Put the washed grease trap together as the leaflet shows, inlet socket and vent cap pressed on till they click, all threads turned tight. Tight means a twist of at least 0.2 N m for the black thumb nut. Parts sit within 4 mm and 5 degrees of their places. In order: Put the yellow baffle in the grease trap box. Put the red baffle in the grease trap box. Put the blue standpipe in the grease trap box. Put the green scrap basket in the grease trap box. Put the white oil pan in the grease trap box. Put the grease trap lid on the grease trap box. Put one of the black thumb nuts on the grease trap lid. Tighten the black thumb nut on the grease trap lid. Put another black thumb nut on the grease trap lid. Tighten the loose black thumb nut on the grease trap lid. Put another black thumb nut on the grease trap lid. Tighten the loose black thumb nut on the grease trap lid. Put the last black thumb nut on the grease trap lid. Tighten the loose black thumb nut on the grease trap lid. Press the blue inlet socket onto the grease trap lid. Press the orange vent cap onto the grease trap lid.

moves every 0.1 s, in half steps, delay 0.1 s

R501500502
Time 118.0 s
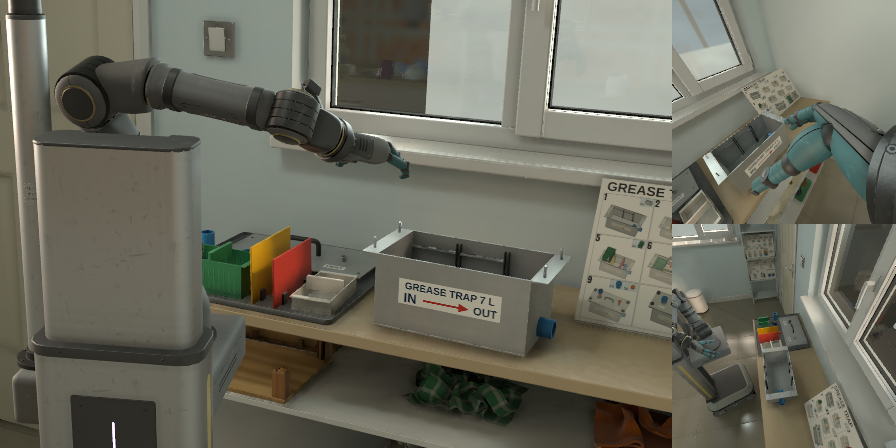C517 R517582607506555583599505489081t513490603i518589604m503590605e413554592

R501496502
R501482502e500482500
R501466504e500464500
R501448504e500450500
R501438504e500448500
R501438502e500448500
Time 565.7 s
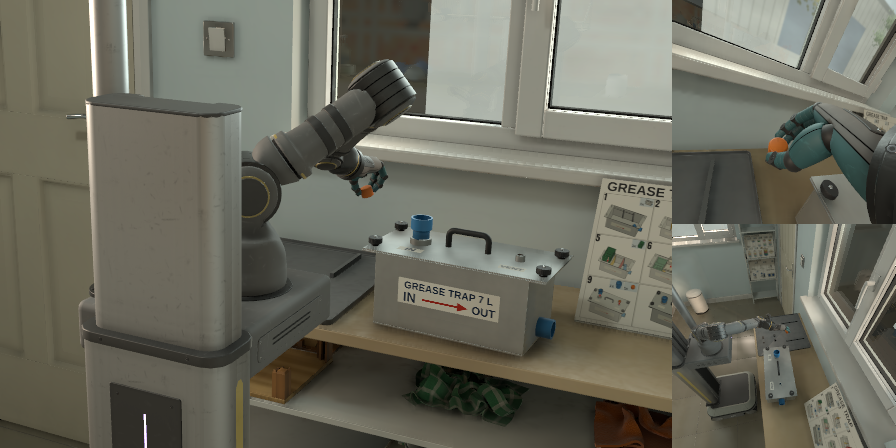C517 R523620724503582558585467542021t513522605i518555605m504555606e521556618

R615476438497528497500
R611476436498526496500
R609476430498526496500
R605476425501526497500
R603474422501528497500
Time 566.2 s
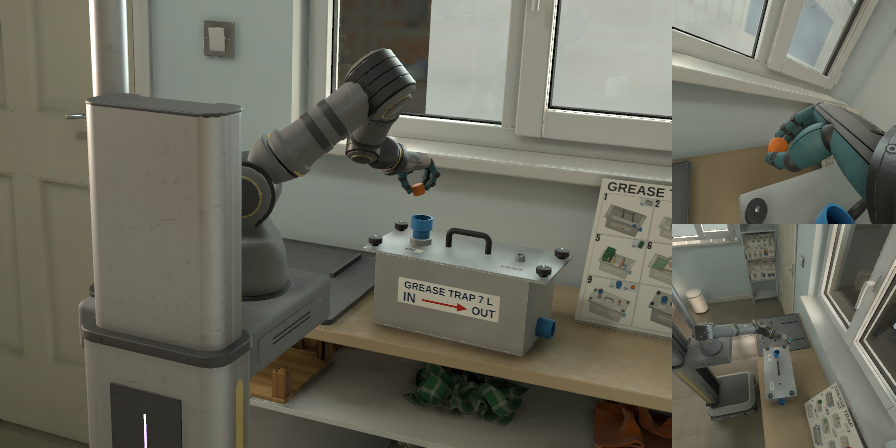C517 R548615709516582555591466524021t513522605i518555605m504555606e519550606

R600474419501528497500
R596474416501528497500
R592476411503528497500
R586476407506532499500
R577478407509536505500
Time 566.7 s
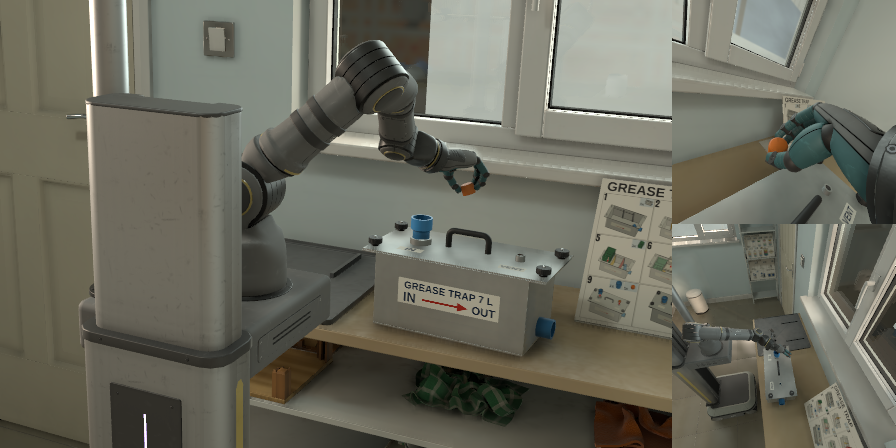C517 R570609689529581551593464504021t513522605i518555605m504555606e515546595

R559484415511538510500
R544490426513540514500
R532500438514540516500e496500482
R528506444514540516500
R526512454513536514500
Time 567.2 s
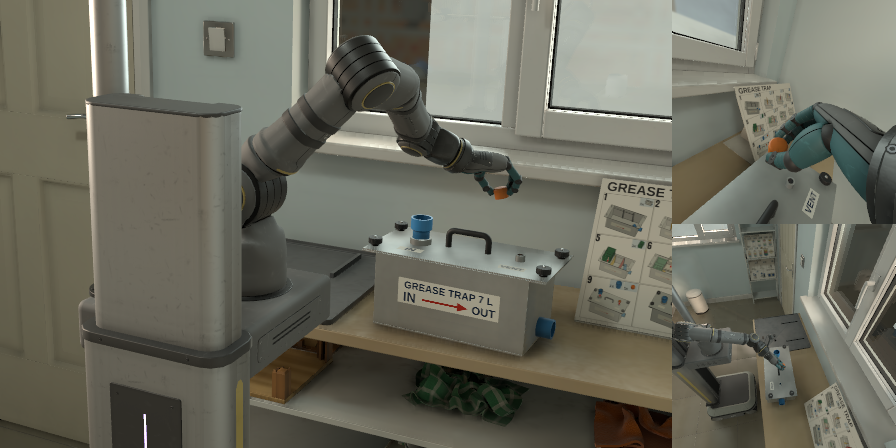C517 R582606671537579549593474473021t513522605i518555605m504555606e512544588

R521512464511530510500
R515512476508522508500
R512512484505516507500
R514520487508516508500
R519530487510522509500
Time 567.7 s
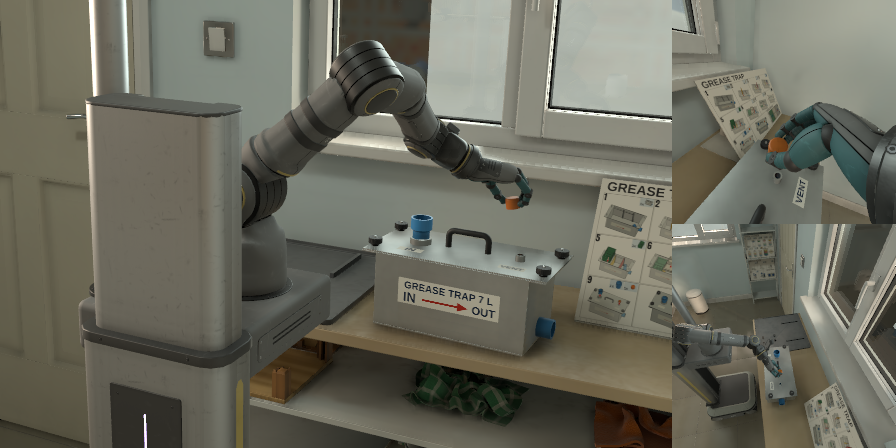C517 R586609664540578548587483454021t513522605i518555605m504555606e513546587

R523548488512528512500
R525560487515532513500
R519562489515530513500
R512554493511524510500
R505534496507514506500
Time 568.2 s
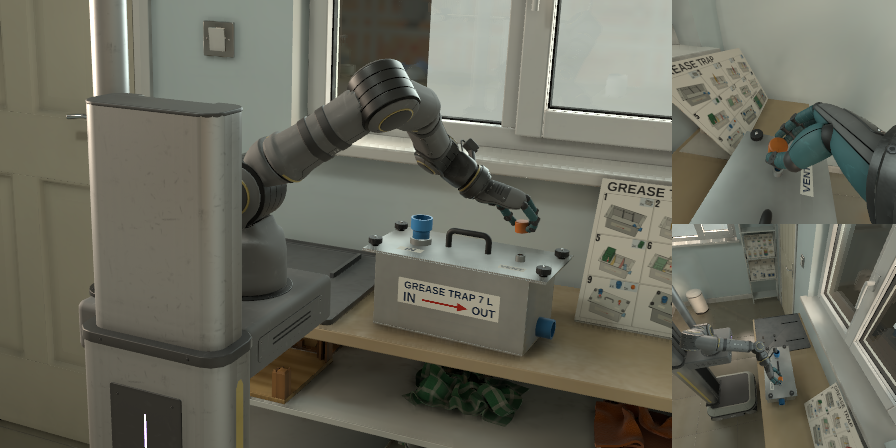C517 R590620661543577547576497435021t513522605i518555605m504555606e520552590

R502518499
R500504500500502500500
hold
R501500502
hold
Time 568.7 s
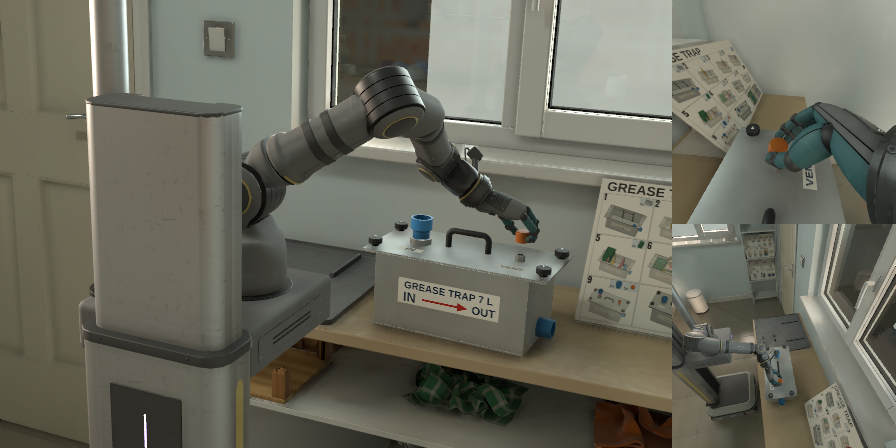C517 R591624661544577546573499432021t513522605i518555605m504555606e522555591

hold
R500500500
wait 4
R499500503
hold
hold
hold
R497514499e507512495
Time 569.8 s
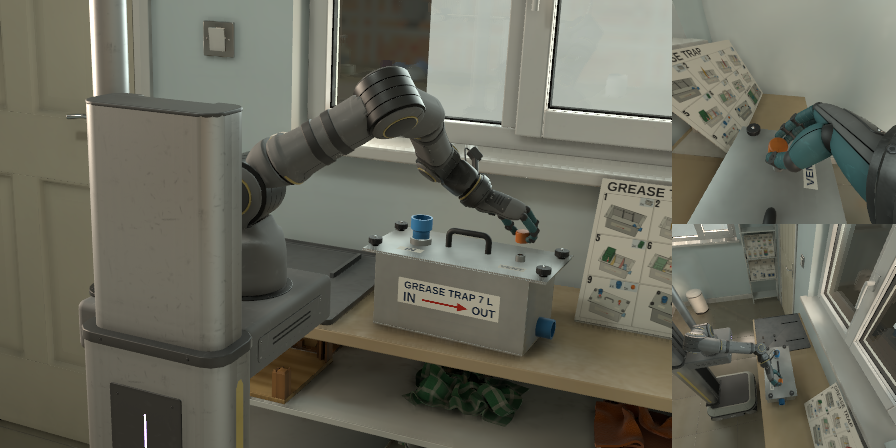C517 R591624661544577546573499432021t513522605i518555605m504555606e522555591

R497528497
R497534497
R497528499t501506499
R498522501t501505499
R500516500
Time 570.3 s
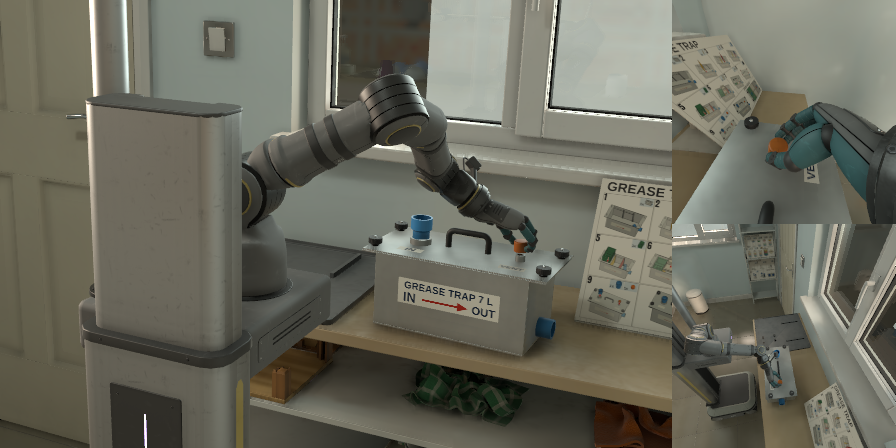C517 R590629661544577546573499432021t513522605i518555605m504555606e524558591

R502512499
hold
hold
R501504502t498507498
hold
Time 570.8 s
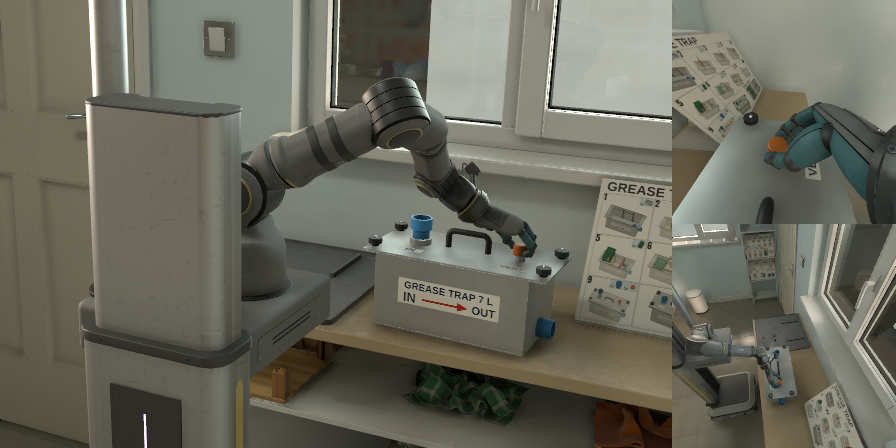C517 R590631660544577546573499432021t515521605i518555605m504555605e524559591

hold
R500490500
R500480500
R500478500
hold
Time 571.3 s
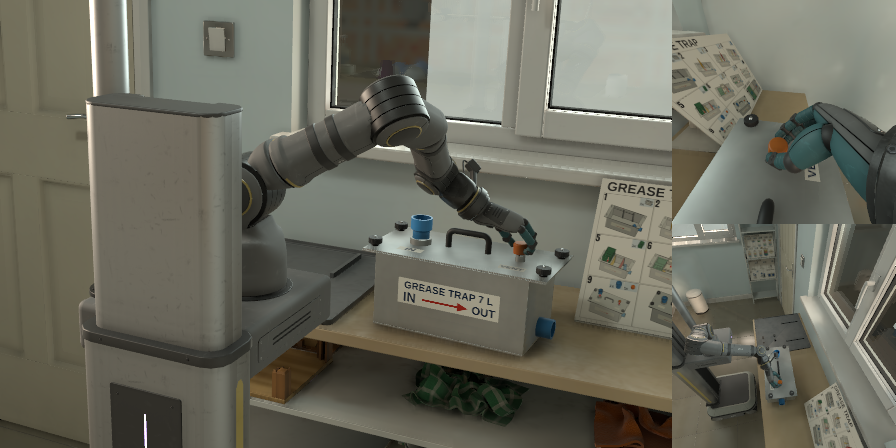C517 R590629661544577546573499432021t513521604i518555605m504555605e524558591

hold
R501498502
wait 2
R501508502
R503514501
R503518501
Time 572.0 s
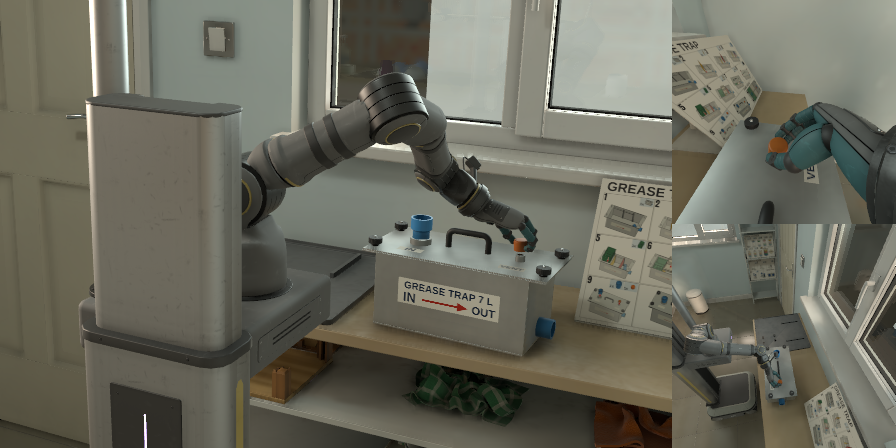C517 R590629661544577546573499432021t513521604i518555605m504555605e523557591

R502516499
R500512500
hold
hold
hold
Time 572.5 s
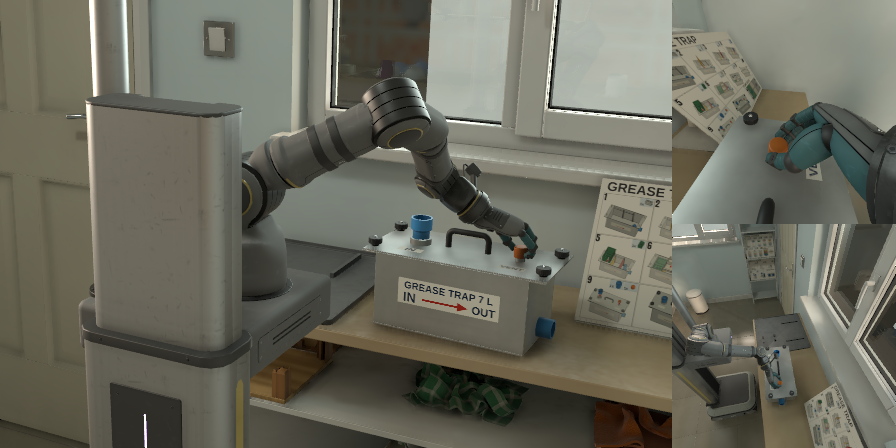C517 R591631660544577546573499432021t513521604i518555605m504555605e524559592

R499506503t501510498i499495499m500496498
R497514503t502522493i499488496m500492496
R497518503t504533485i499479492m500487494
R499520503t504537482i499476490m500486494
R498518501t503533485i499478491
R498522501501500502500t502533484i498477490m501486494
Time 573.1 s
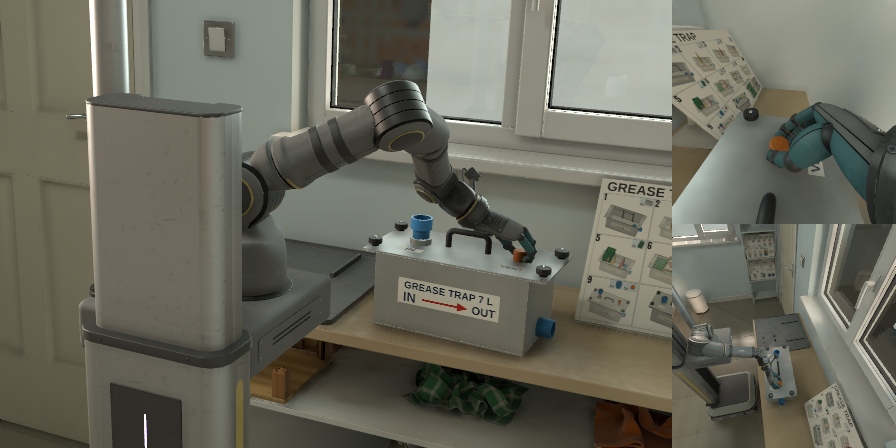C517 R590634661544577546573499432018t514524604i519554605m503555605e525560592

R498524501t503535482i497477490m501486494
Ri497477489m500487495
R499522503m500487496
hold
R499522503
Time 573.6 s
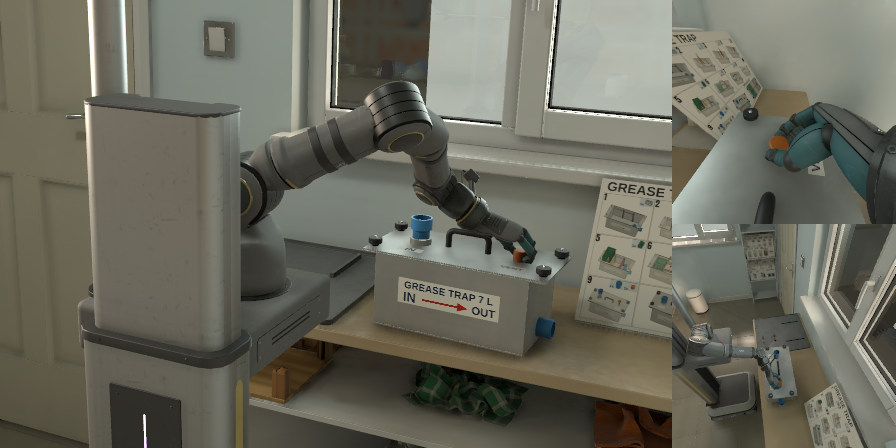C517 R590634661545576547573498432017t516524604i518554605m504555604e525561593

hold
hold
R499514503
R499506503
R499498503
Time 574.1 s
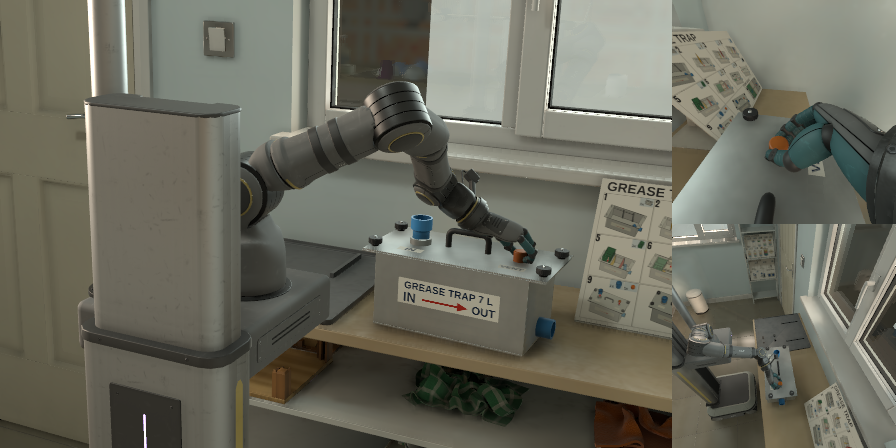C517 R590634661545576546573498432018t516524604i517554605m504554603e525561593

R499494503
R499492503
hold
hold
R496494502
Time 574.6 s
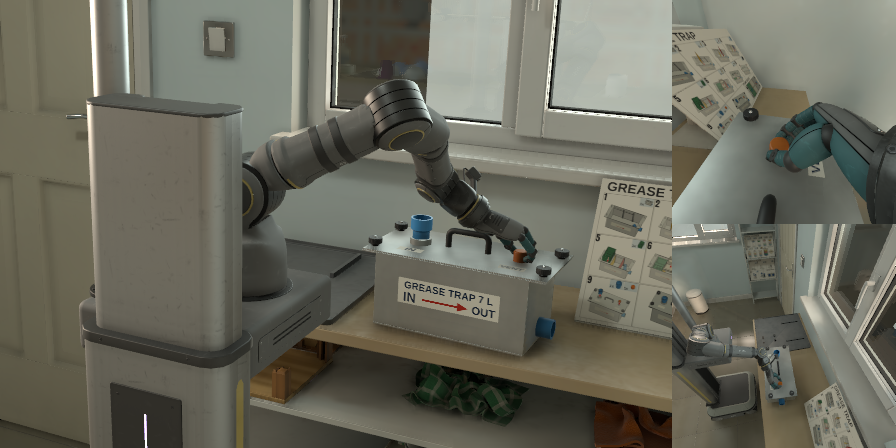C517 R591633661544577546573500432018t514524604i516554605m503555605e525560592

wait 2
R496498502
R498502501t503527489i500481493m500489496
Rt501510497i500493498m500496499
Rt500499500i500501500m500501500
Rt500499500
Rt500499500i500501500m500502500
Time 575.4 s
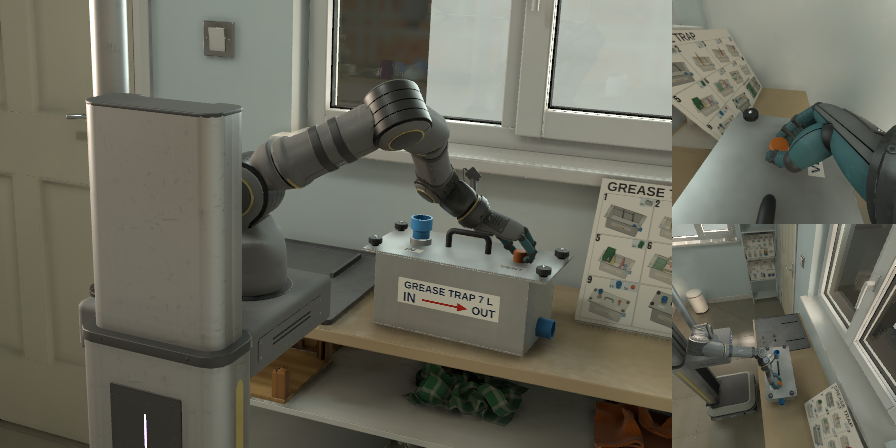C517 R590634661544577546573499432020t514523604i516555605m503555605e525560592

Rt500498500i500501500m500503501
Rt499494500i500505500m500506501
Rt499490500i501511500m500512501
Rt499492500i501510499m500513500
Rt499496500i501504500m500512500
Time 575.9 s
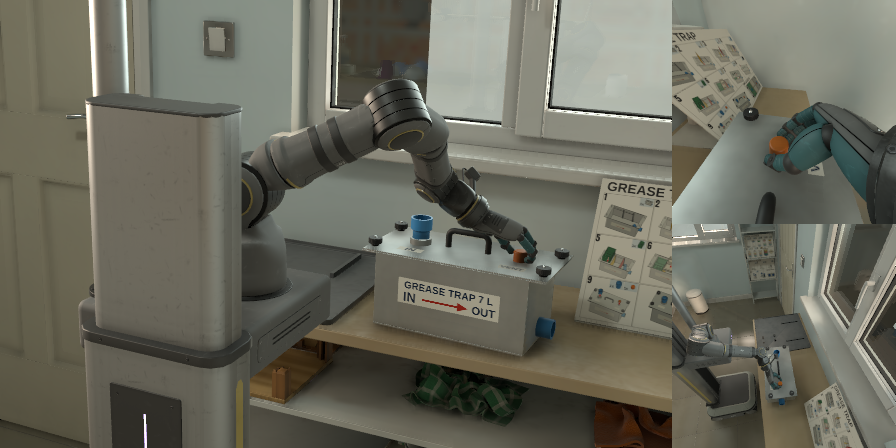C517 R590634661544577547573500432032t514517604i516562606m503560605e525560592

Rm500509500
hold
R500498500
R497488499m500501501e497498493
R497474497m500499501e493490488
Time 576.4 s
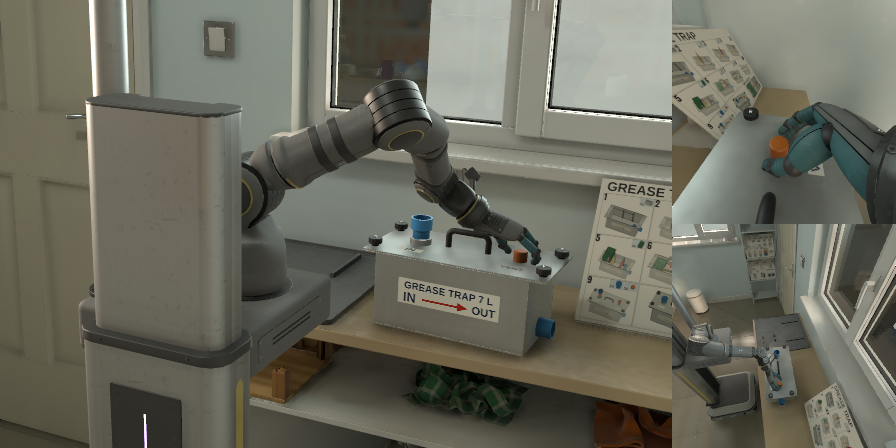C517 R590634661544577547573500432044t513513604i517566606m504572605e525560592

R493460494m500494500
R492452492m500493500
R492452492
R493456494
R496470495
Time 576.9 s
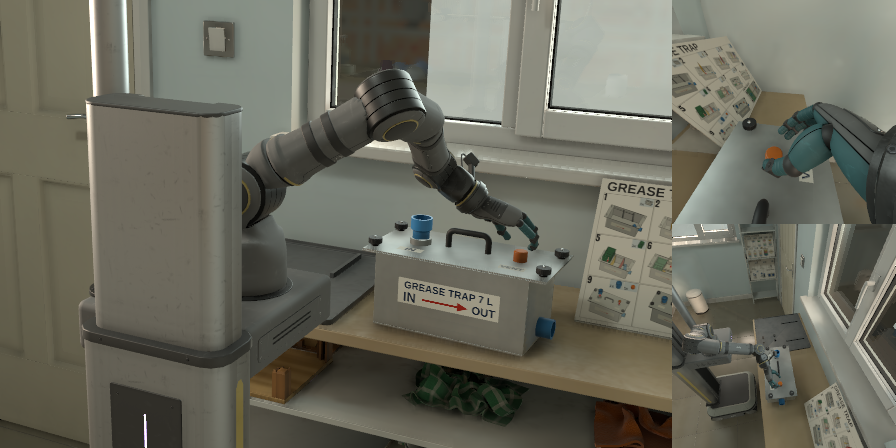C517 R589625659544577547573500432041t513513604i517566606m504567605e522555590

R499484498
hold
hold
hold
hold
R500490500496496495500t500494500i500506500m500506500
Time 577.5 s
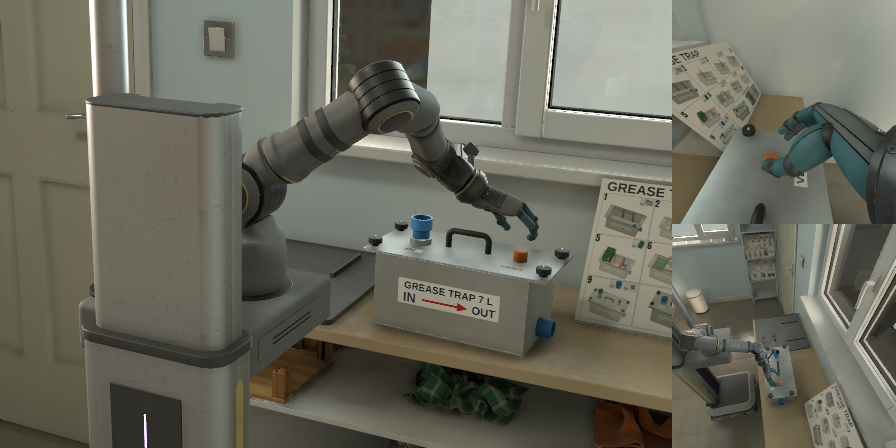C517 R588622659544577547573500432041t513513604i517566606m504566605e520553589

R497480499491492489500t500489500i500511500m500511500
R497470497484488483500t500486500i500513500m500514500
R497468497480484478500
R498464495477482477500
R497462493474482476500
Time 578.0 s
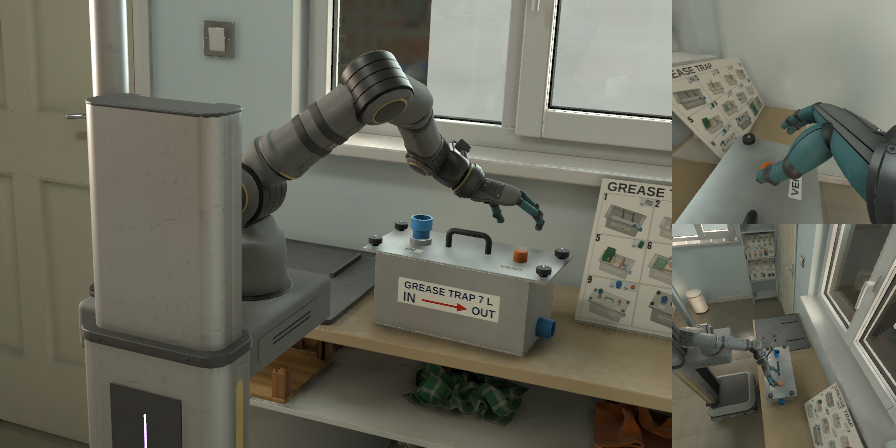C517 R588616658548577542577485438068t513499605i517579606m504580606e517550589

R494454487473484475500e471472498
R494444481471486474500
R491428474471488474500
R492416466470488476500
R489412461471486478500
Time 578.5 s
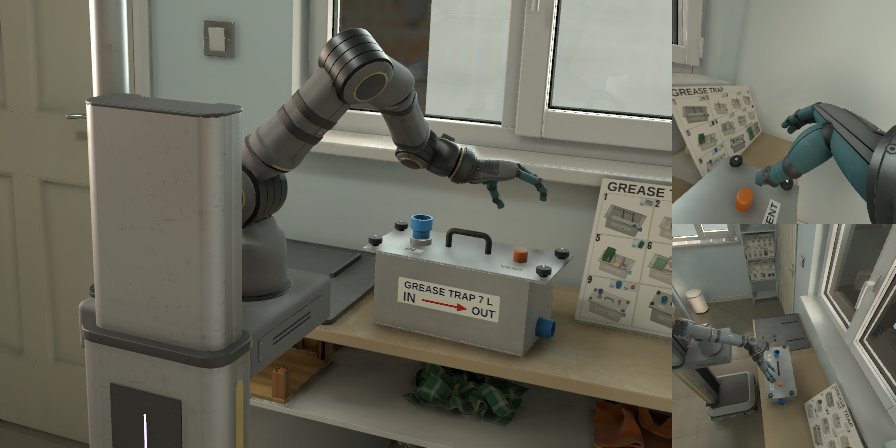C517 R587604654559574532578458454070t513498604i517580606m504581605e509542589

R489414461470484482500e402444500
R489426465476488485500e408456504
R492440473483492490500
R495464483489496494500
R499482492
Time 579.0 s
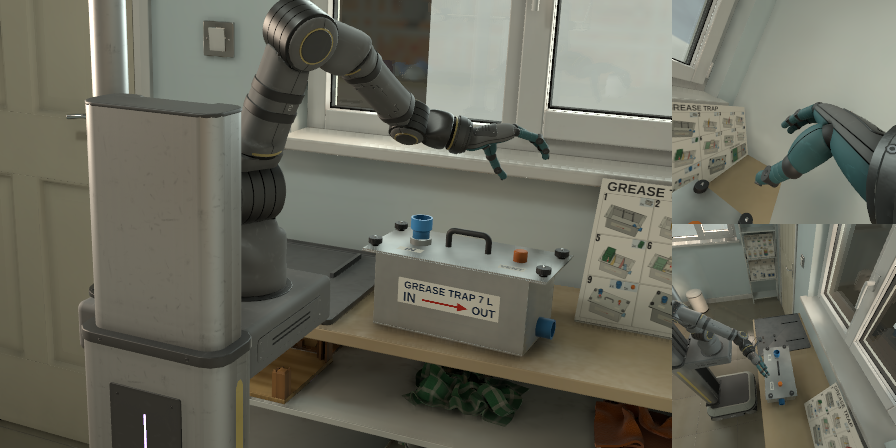C517 R585587645565572524576442471070t513498604i517580606m504581605e489531590

hold
hold
hold
hold
hold
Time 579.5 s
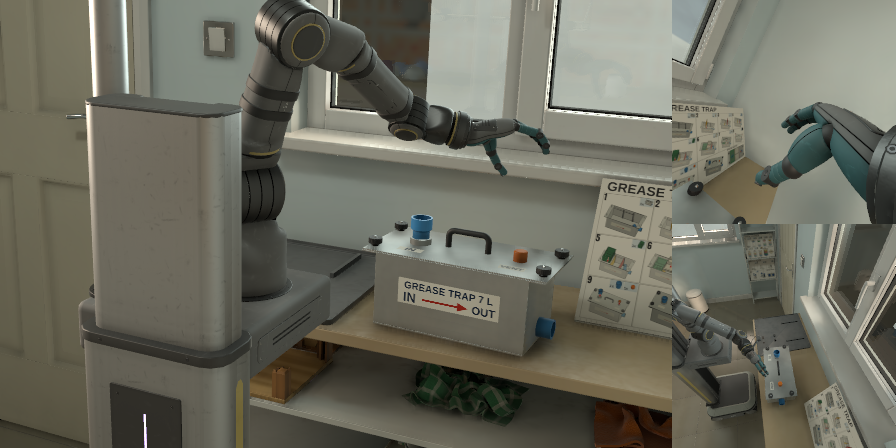C517 R584586645565572523576441472070t513498604i517580606m504581605e486530590

hold
hold
hold
hold
hold
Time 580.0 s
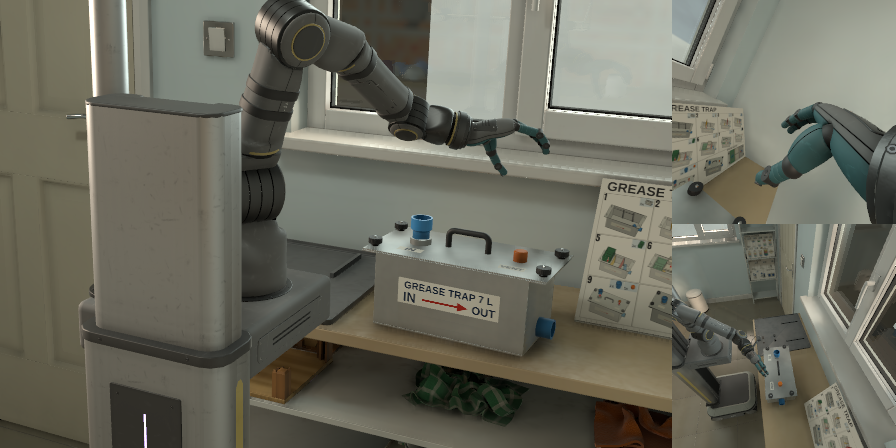C517 R584586645565572523576441472070t513498604i517580606m504581605e486530590

done
